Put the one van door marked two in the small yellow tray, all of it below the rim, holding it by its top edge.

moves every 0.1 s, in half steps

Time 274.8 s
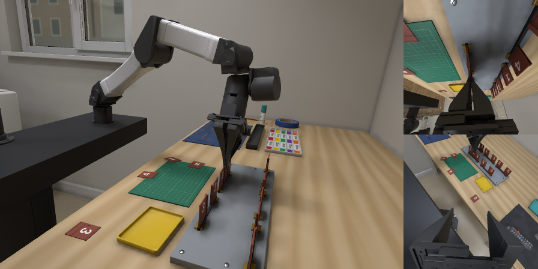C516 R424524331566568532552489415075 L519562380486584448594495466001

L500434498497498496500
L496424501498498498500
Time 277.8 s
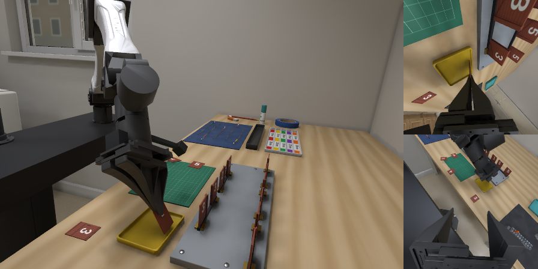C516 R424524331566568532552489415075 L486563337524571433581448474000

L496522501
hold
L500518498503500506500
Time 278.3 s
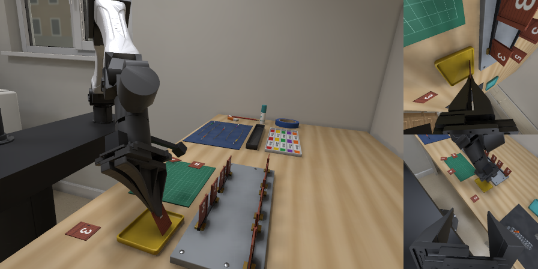C516 R424524331566568532552489415075 L486564337523571433582449474000

L497542507503500506540
L497540507503500506540
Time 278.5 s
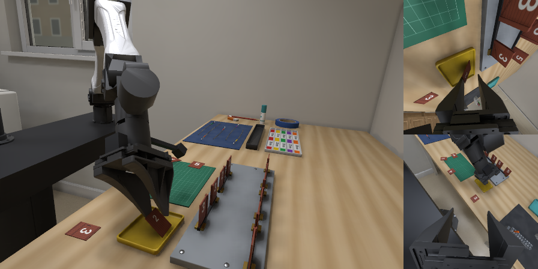C516 R424524331566568532552489415075 L486565337523571434582449473041

L497536507503500504540
L499532504501498504526
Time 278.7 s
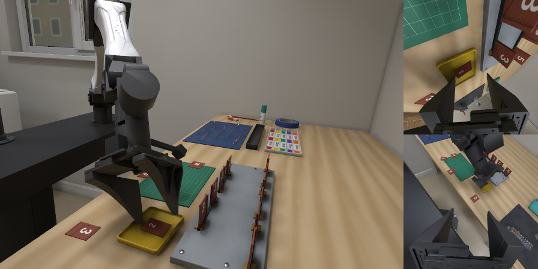C516 R424524331566568532552489415075 L486565337522571434582449473075

hold
L497524505
L492494503500498502500
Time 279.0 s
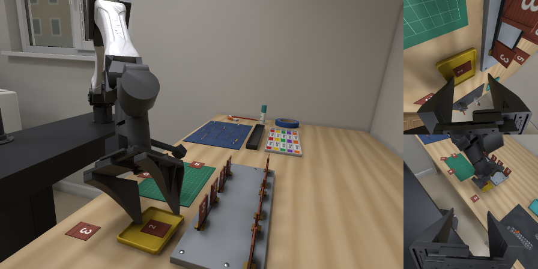C516 R424524331566568532552489415075 L486565337523571433582449474075

L488460502498500500500
L484430503498498498500
L481402507497498496500
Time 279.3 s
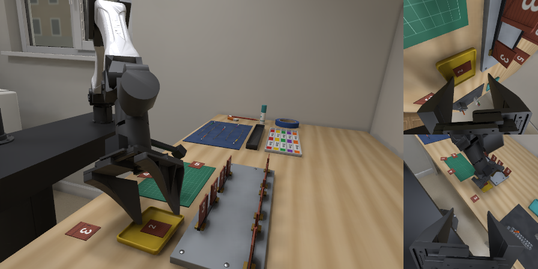C516 R424524331566568532552489415075 L485565337522571433582449473075

L470384525499498496500
L461374545500498498500
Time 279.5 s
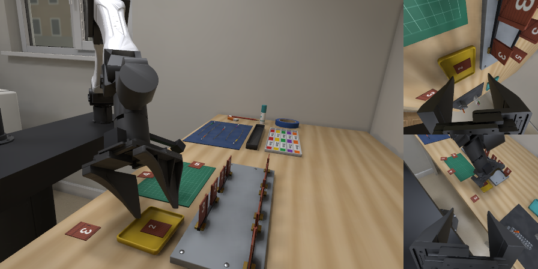C516 R424524331566568532552489415075 L484560337523571434582449473075

L458382569502500500500
L462408593504502501500
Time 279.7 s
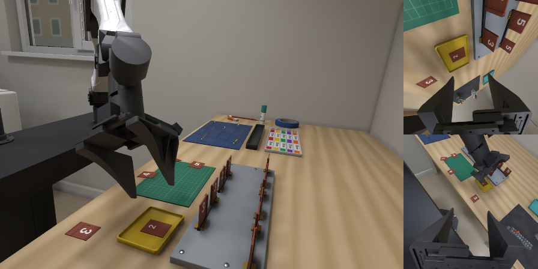C516 R424524331566568532552489415075 L482550338524569431581447474075

L471442600
L478470589
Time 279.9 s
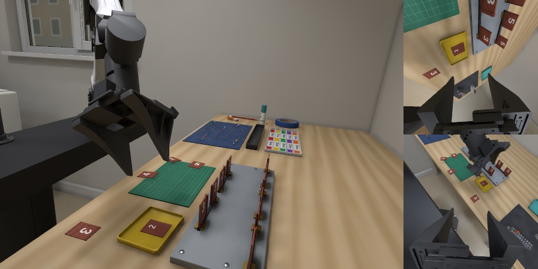C516 R424524331566568531552489415075 L480544344524569431581447475075

L484486565
hold
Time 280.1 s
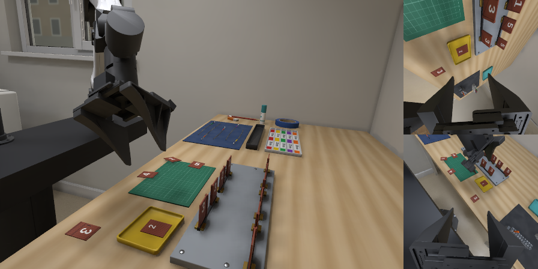C516 R424524331566568532552489415075 L479542349523570433581448474075

hold
hold
